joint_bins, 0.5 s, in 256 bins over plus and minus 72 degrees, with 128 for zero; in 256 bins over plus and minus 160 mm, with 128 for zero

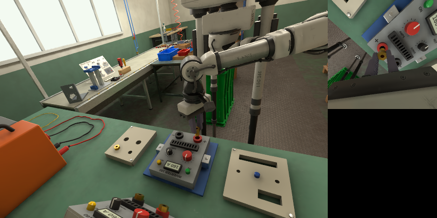R joints -64 106 87 130 76 82 -130, 604 -16 100, 0 0 -100, 90 -43 0, 21. Torso joints 636. Camera 1027 161 468, -70 -51 -50, -49 85 -17

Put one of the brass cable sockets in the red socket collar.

128 127 130 128 130 127 128 0 128
